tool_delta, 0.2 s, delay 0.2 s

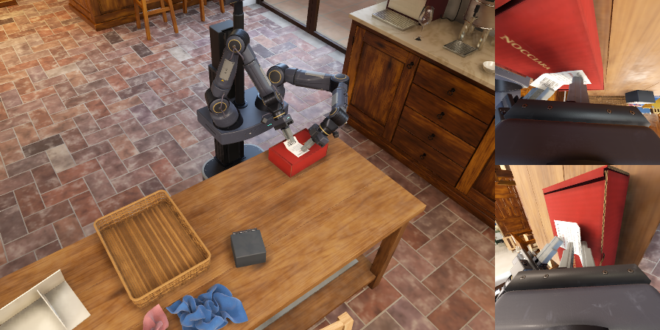R 211 1265 1438, 44 71 -55, -44 70 56, 14. L 269 1269 1380, -66 73 -17, 25 0 -97, 0. Base. Camera 2112, 0 71 71, 100 0 0

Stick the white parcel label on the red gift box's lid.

R500508487 L505500506500501500501 B500500500
